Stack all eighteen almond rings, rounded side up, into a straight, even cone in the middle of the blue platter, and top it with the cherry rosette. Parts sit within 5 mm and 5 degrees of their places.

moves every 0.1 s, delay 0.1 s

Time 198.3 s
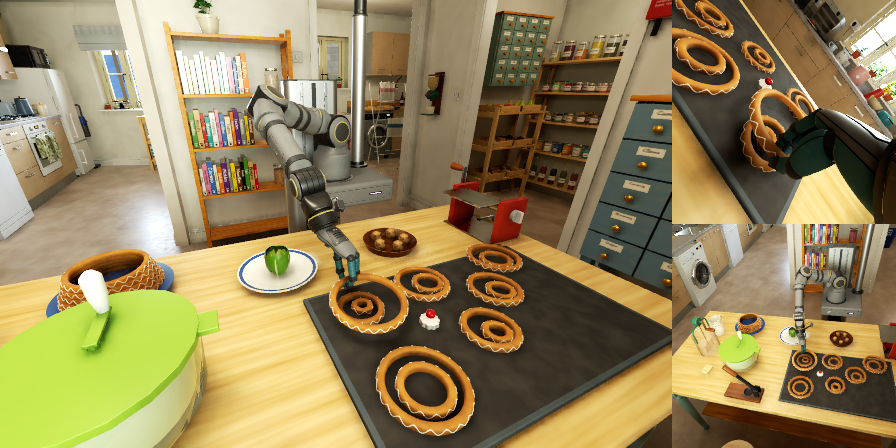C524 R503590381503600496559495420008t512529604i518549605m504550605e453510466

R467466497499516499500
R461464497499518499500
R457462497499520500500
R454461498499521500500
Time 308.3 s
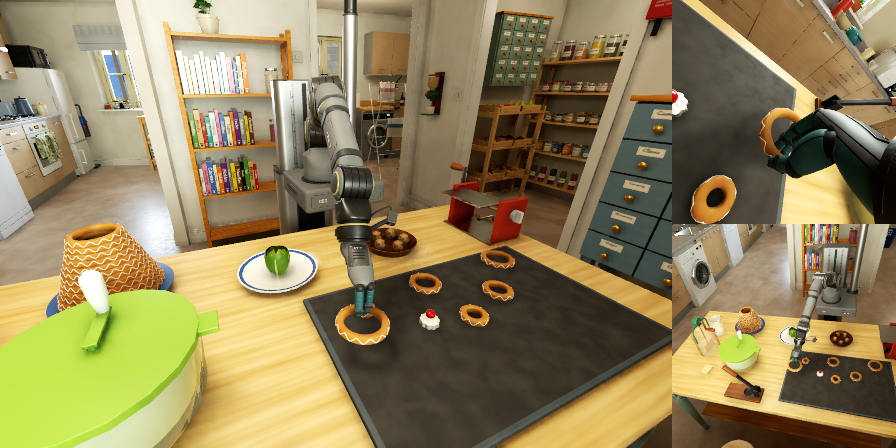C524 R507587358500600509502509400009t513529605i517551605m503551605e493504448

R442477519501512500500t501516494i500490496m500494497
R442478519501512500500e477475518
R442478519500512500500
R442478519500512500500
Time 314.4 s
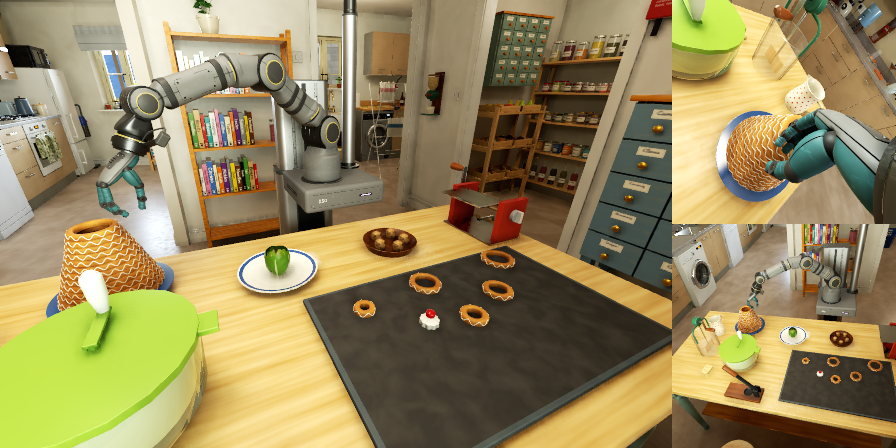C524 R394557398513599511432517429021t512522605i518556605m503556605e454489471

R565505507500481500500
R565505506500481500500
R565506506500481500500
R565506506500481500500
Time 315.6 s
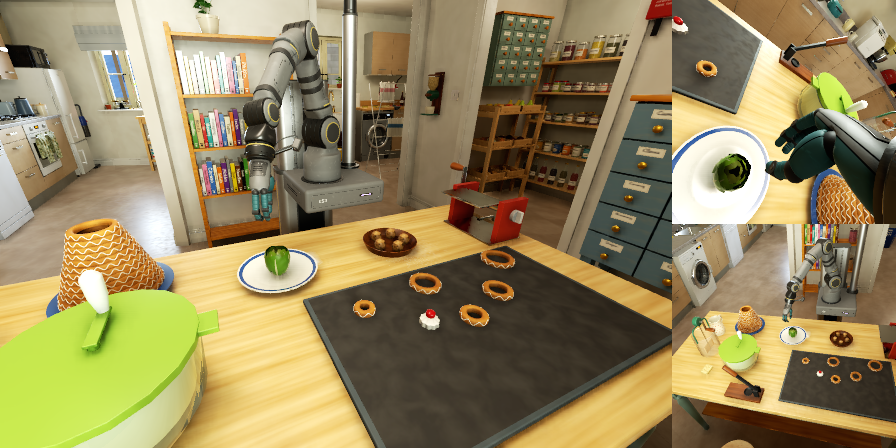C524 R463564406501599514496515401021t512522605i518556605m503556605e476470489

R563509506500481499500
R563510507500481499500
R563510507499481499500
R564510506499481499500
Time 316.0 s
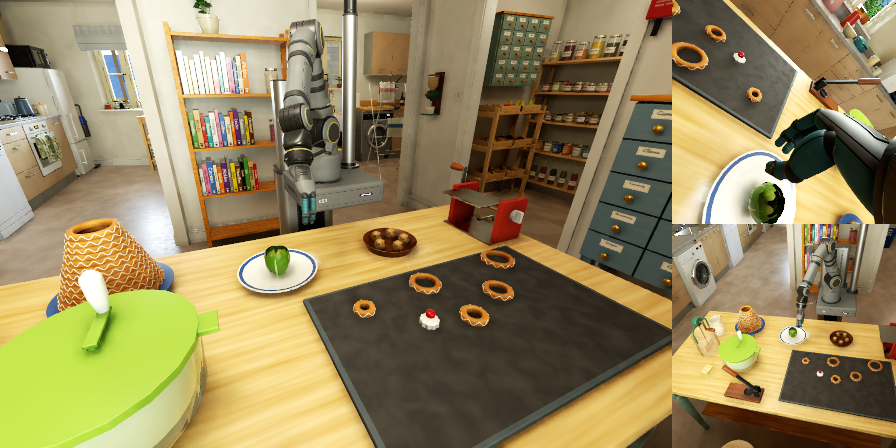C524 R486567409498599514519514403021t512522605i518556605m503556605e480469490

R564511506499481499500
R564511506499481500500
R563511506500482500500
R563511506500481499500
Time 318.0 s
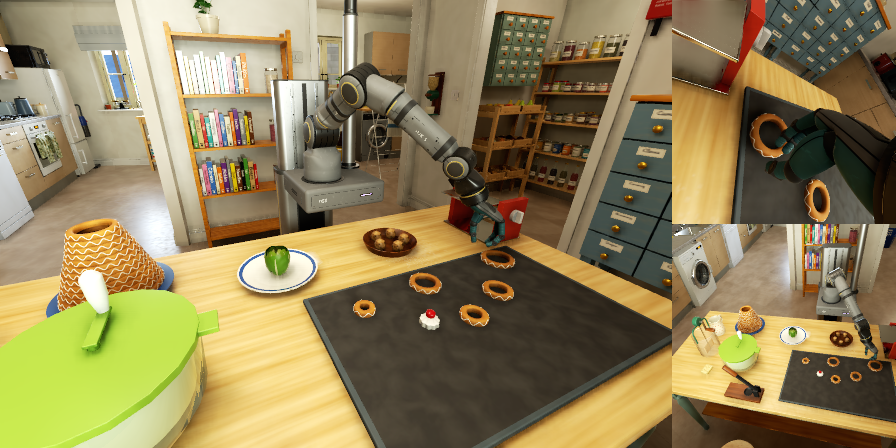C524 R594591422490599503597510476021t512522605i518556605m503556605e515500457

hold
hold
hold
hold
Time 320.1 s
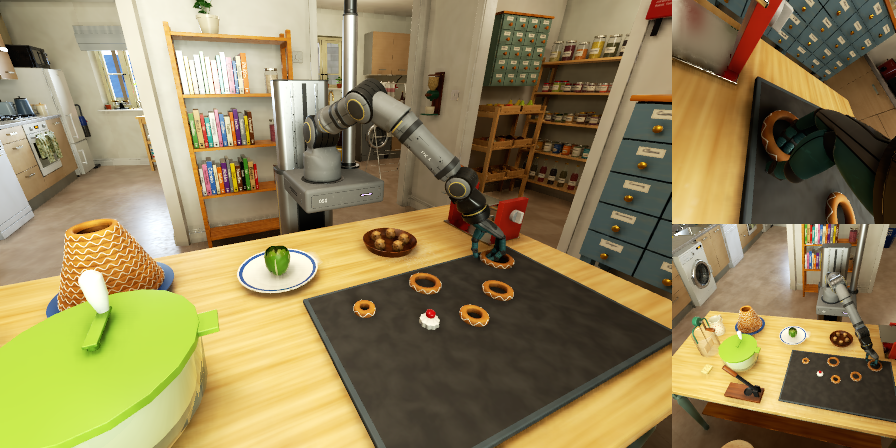C524 R597602423491600501597509479021t512522605i518556605m503556605e518507455

R499501500i500495500m500496500
Ri500494500m500495500
Rt500505500i500493500m500494500
Rt500501500i500494500m500499500
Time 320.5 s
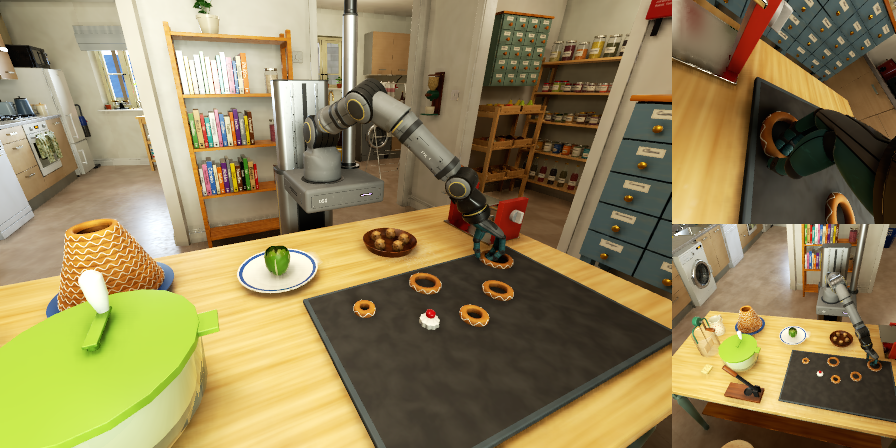C524 R597602422491600501597509479012t512527605i518552606m503553605e518507455

Rt501505498i500497498m500499499
Rt501511496i499494497m500498498
Rt502518494i499491496m501496498
Rt502517494i499490496m501495498
hold
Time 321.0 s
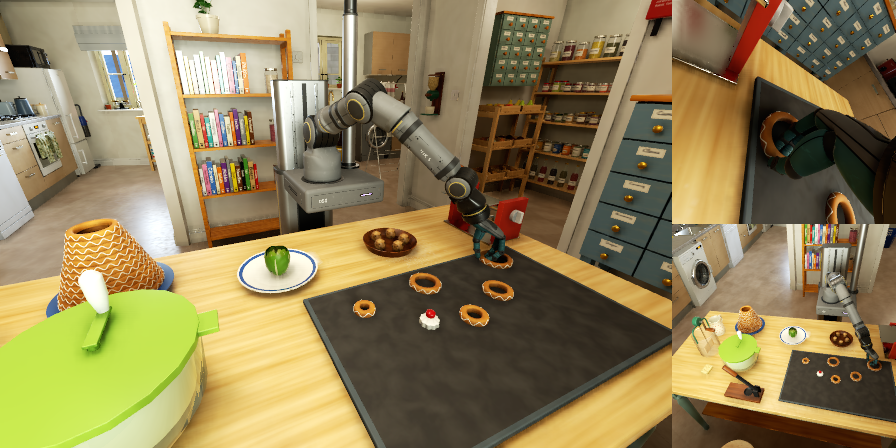C524 R597602423491600501597509479010t512528604i518550605m503552605e518507455

hold
R499495500
R498490500
R494482499501501500500
R489477499501503500500
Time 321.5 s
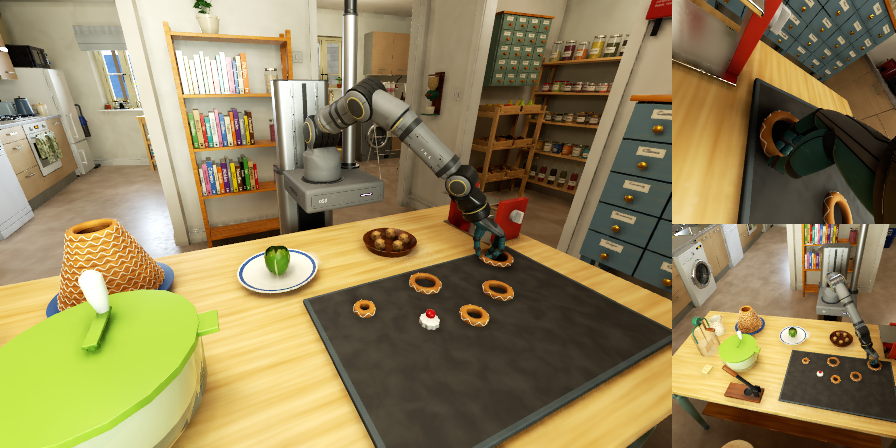C524 R596600423490600501597510479009t513530604i517550605m504552605e518507455

R478475497501507500500
R466477496500510500500
R452480494500514500500
R444482494500516500500
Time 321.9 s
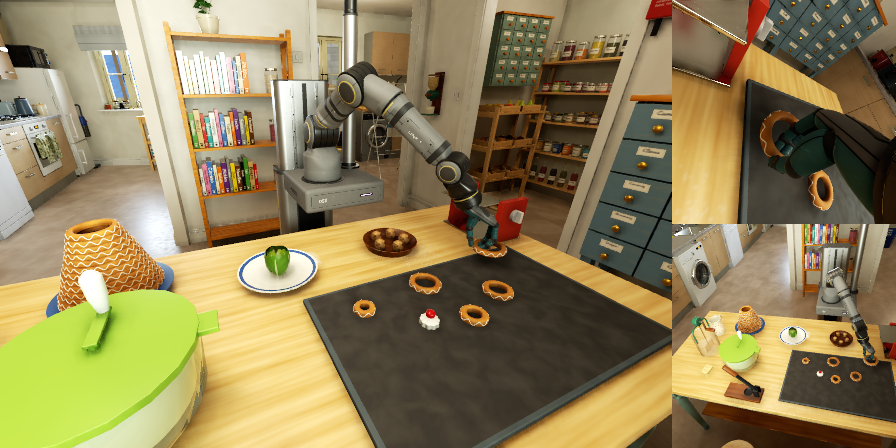C524 R588592422491600503595510470009t513530604i517550605m504552605e513498457

R438482493501518500500
R436482493501519500500
R435482493501520500500
R435483493500519501500
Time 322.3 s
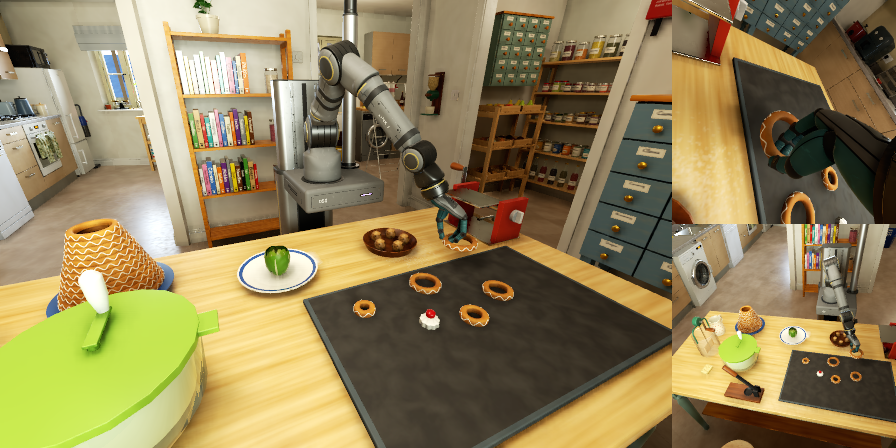C524 R566585419492600505586509450009t513530604i517550605m504552605e501485463

R435483492500519501500
R435483492500519501500
R435484492501520500500
R435484493501519500500
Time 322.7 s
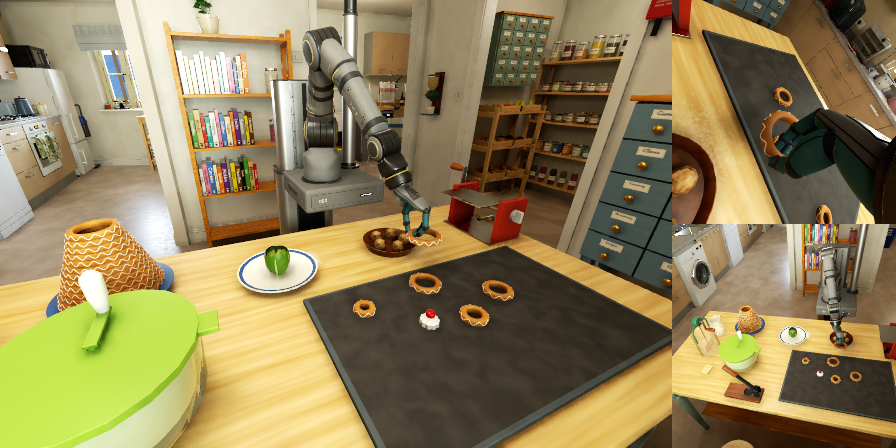C524 R543579416493600506571509431009t513530604i517550605m504552605e491477472

R434484493501519500500
R434484492500519501500
R435485492500520501500
R435486493500520501500
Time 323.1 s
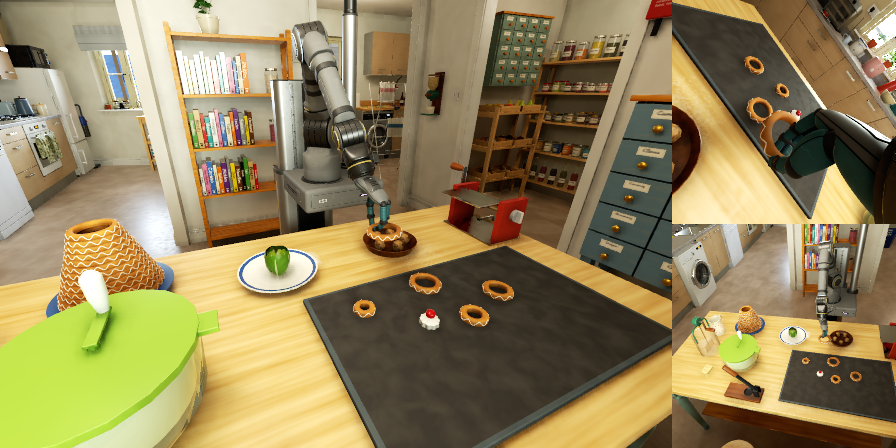C524 R519573413496600508553509415009t513530604i517550605m504552605e482472482

R435486493501519500500
R434486493500519500500
R434486492500519500500
R435486493500520501500
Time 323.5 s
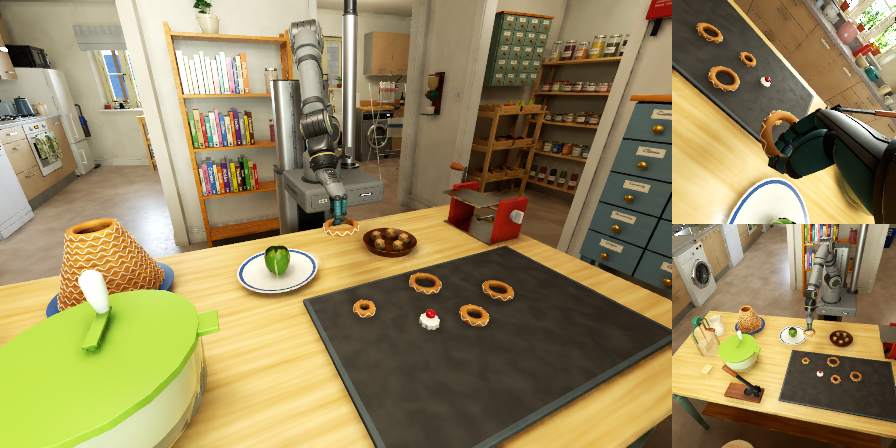C524 R496569411498600509530509405009t513530604i517550605m504552605e479470489

R435487493501520501500
R434487493501520501500e490501504
R434488492500519500500e487502501
R434488493500519500500e487503498
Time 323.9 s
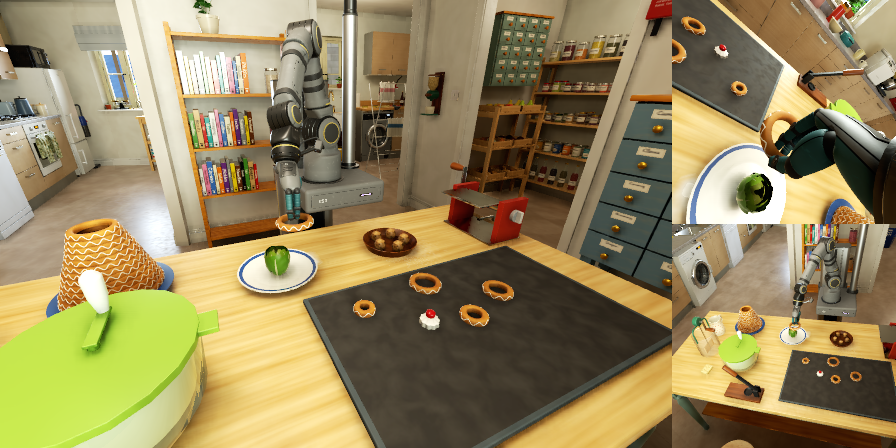C524 R472564408500599510506510401009t513530604i517550605m504552605e477469492

R435489493500519500500e488503495
R434488493500520501500e486505493
R434489493500520501500
R434489493500520501500
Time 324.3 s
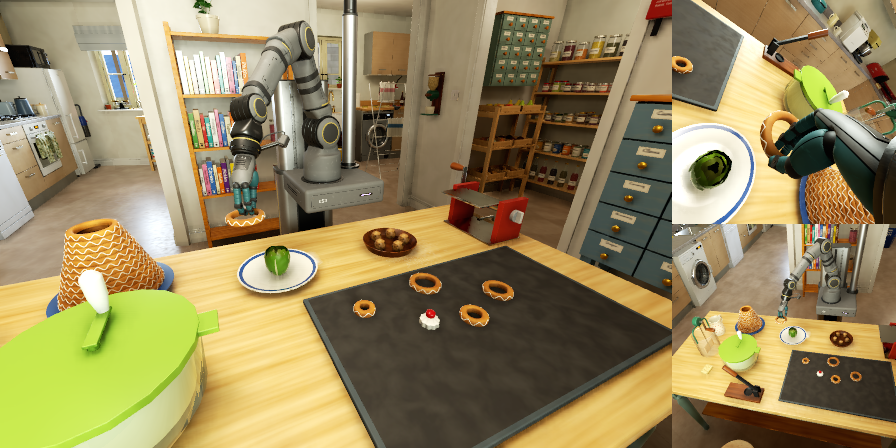C524 R448560405503599510482510402009t513530604i517550605m504552605e472470490

R435490492500520501500
R435491492500520501500
R435491492500520501500
R434491493500519501500
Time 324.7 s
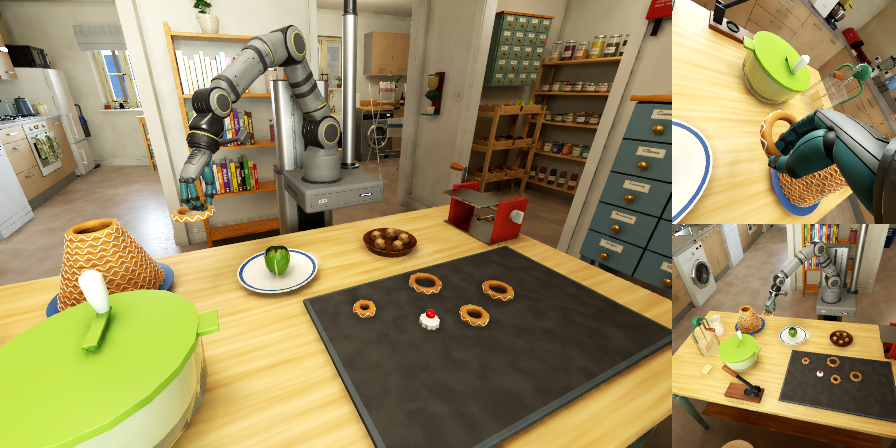C524 R424556402505599509458511410009t513530604i517550605m504552605e466474486

R434492493499519501500
R435493492499520501500
R437495492499520501500
R440498493500518501500
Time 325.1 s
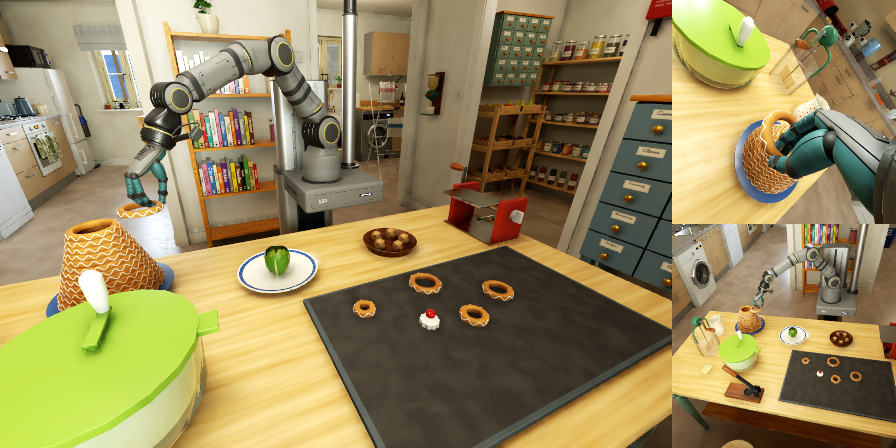C524 R400553399507599508437510423009t513530604i517550605m504552605e458481479

R448501494500515501500
R458503495500513501500
R471504495499509501500
R481505496499506501500
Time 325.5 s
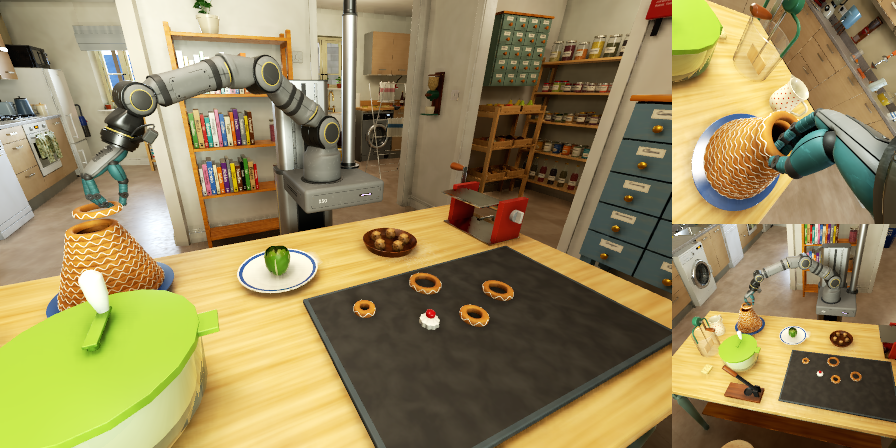C524 R382554397508599506424510436009t513530604i517550605m504552605e450492471

R490504498
hold
hold
hold
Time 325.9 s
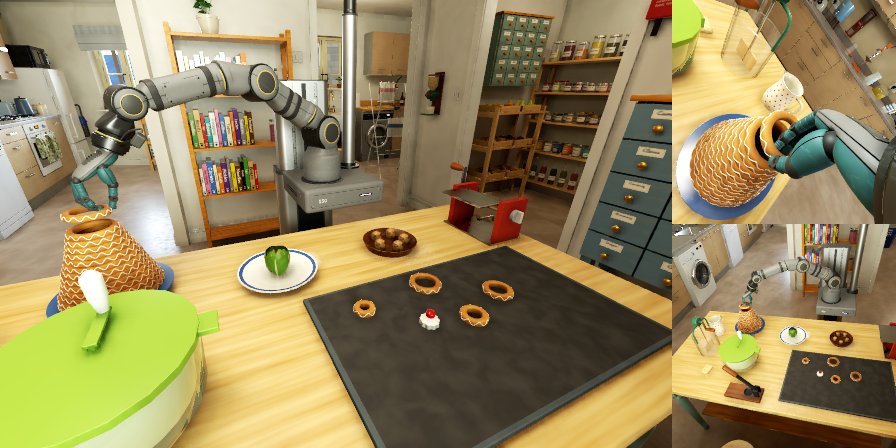C524 R378555397508600505422510439009t513530604i517550605m504552605e448497469

Rt502515495m499494498
hold
R501499499
R502499499
hold
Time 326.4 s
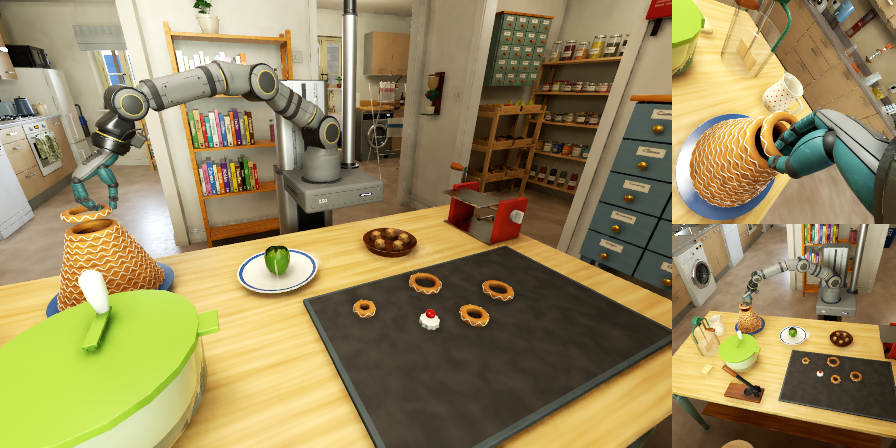C524 R378555397508600505422509439009t513529604i517550605m503551605e448496469

hold
hold
R501506499
R502511498
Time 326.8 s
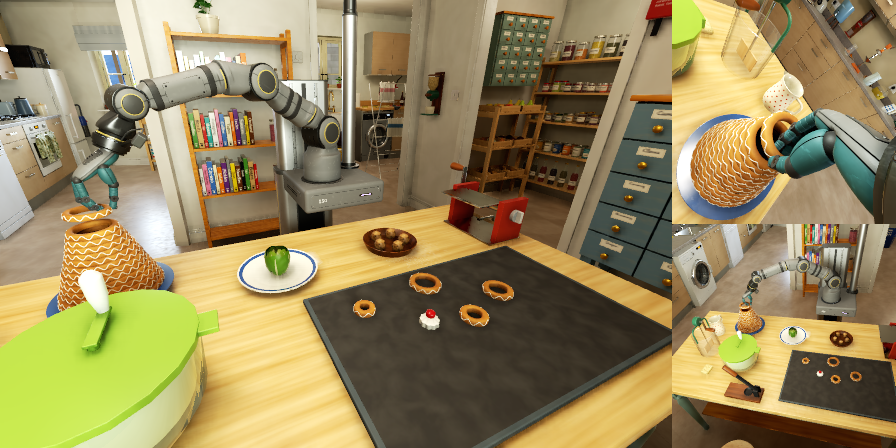C524 R379555397508600505422509439009t513529604i517550605m503551605e448496469

R502514498
R501512498
R501508499
R501506499
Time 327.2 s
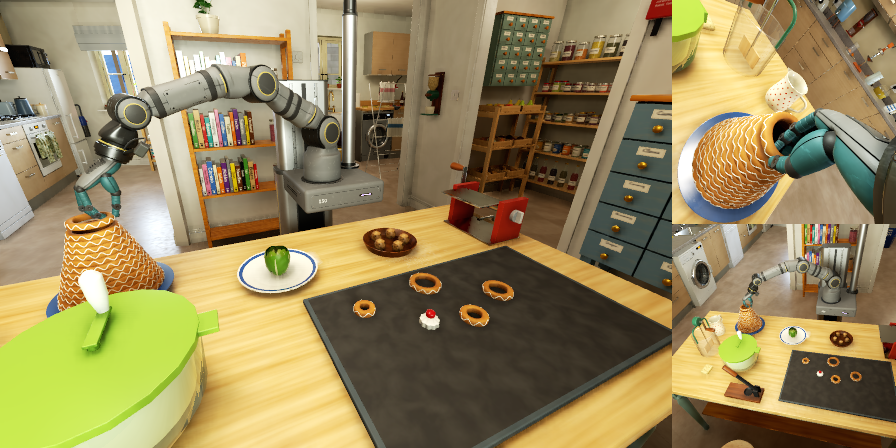C524 R379560396508600505422510439009t513529604i517550605m503551605e448497468

R501503500t501515495m501495498
R500502500t500512496i500493498m501497498
R500501500t500504499i500498499m500499499
Rt500499500i500501500m499500500
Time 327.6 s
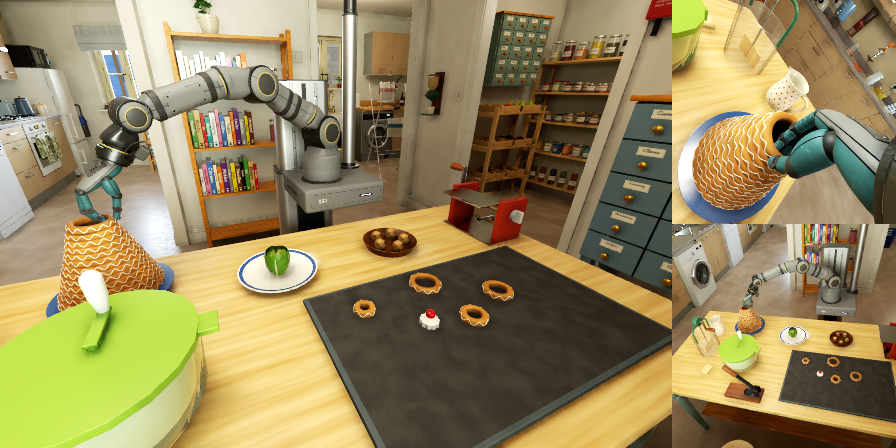C524 R379561396508600505422509439009t513529604i518550605m503551605e447498468

Rt500499500i500501500m499501500
Rt500498500i500502500m500502500
Rt500498500i500502500m500503500
Rt500496500i500504500m500505500
Ri500503500m500503500
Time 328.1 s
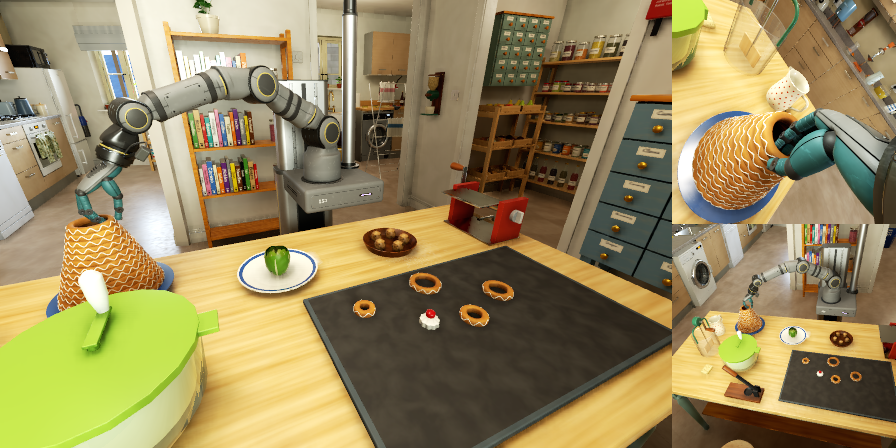C524 R379561396508600505422509439015t512526605i518553605m503554605e447498468

Rt500497500m500501500
hold
Rm501499500
Rm501500500
hold
Ri500501500
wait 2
R501495500
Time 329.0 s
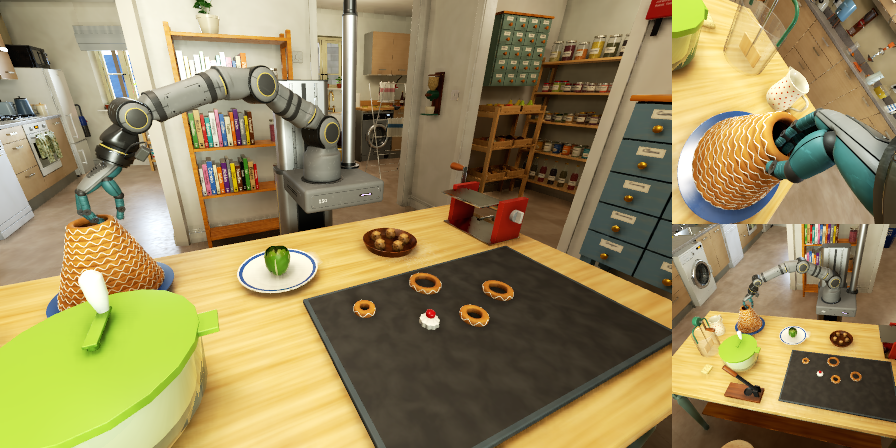C524 R379561396508600505422509439021t512523605i518556605m503556605e447498468

R503489500t500497500i500502500m500502500
R508481499500498500500t500492500i500508500m500508500
R515477499500495500500t501486500i500513500m500513500
R529480499500490500500t501483500i500517500m500517500
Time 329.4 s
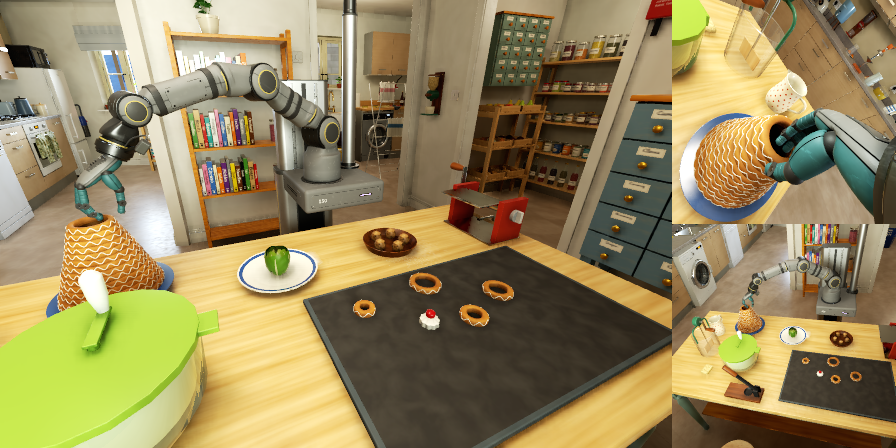C524 R380557396508600505422509438030t512518605i518561605m503561605e448496468

R542486499500486500500t500482500i500518500m500518500
R554495499500481500500t500482499i500517500m500518500
R561501498500479500500m500512500e518472522
R564505498500478500500
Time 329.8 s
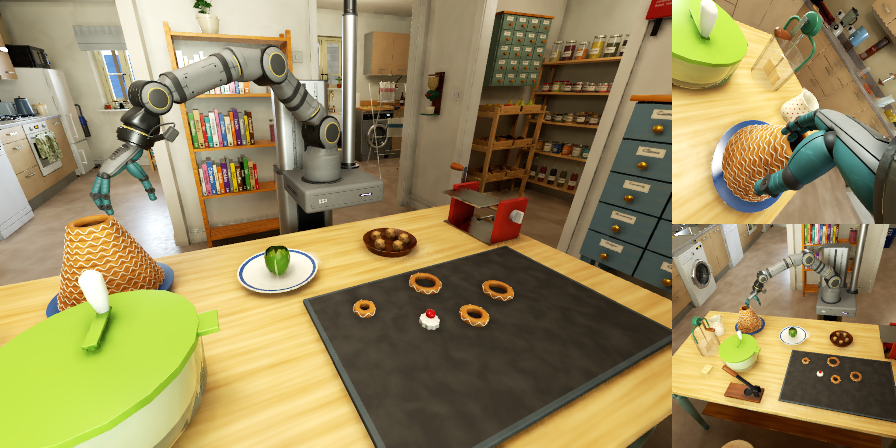C524 R393553396506600506433509427068t513500605i518581606m503580605e454487473

R565508498499478500500t500497500
R564509498499477500500
R564510499499477500500
R564511498500477500500
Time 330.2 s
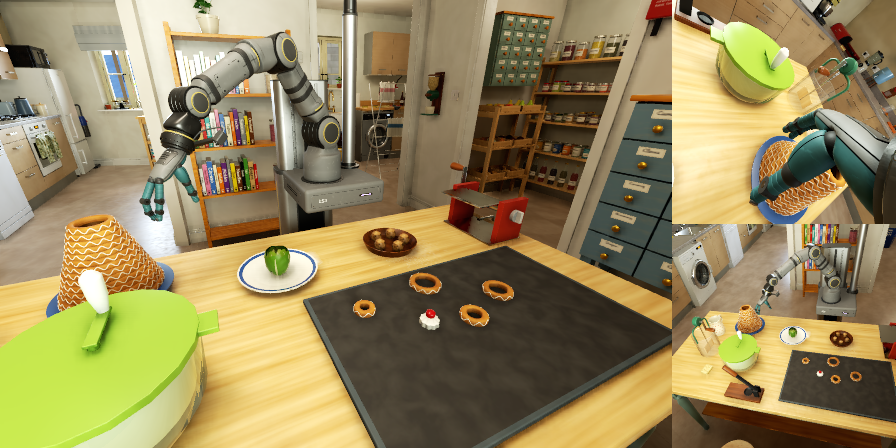C524 R416555396504600506455507411081t513492604i518586605m503586605e460479480

R564512498500478500500
R564512498499478500500
R564512498499478499500
R564513499499478499500
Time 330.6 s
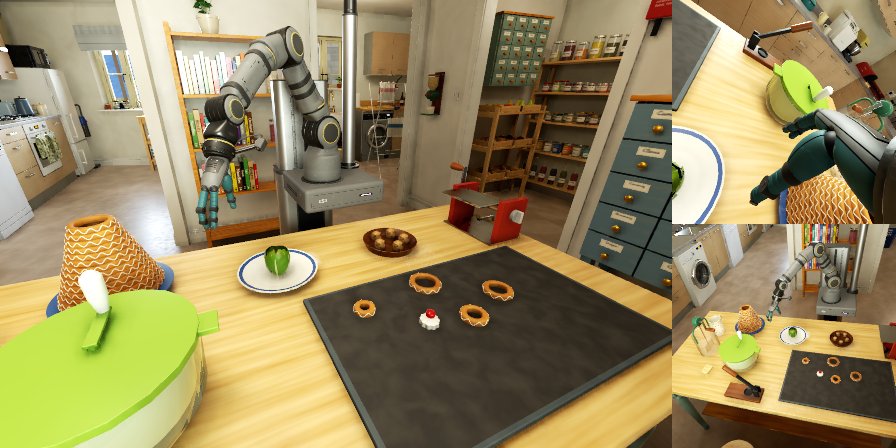C524 R442560395500600506485506401081t513492604i518586605m503586605e465475484

R564514498499478499500
R564514498499477500500
R564515498499477499500
R563515499500478499500
